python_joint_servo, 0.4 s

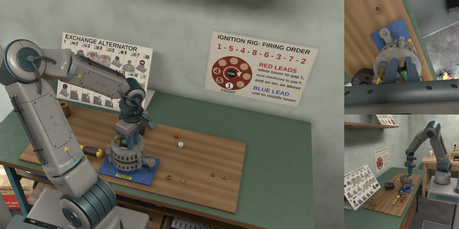R joints -70 33 -85 136 45 51 65, 386 0 181, 0 0 -100, -94 35 0, 17. Torso joints 590. Base. Camera -416 -314 1087, 73 17 -67, 26 -96 4
arm.servo_j([-1.226, 0.581, -1.479, 2.370, 0.788, 0.886, 1.129])
arm.gripper.move(0.017)
torso.move(0.590)
base.move(0.000, 0.000, 0.000)

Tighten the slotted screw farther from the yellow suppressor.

arm.servo_j([-1.143, 0.421, -1.317, 2.354, 0.603, 0.773, 0.571])
arm.gripper.move(0.015)
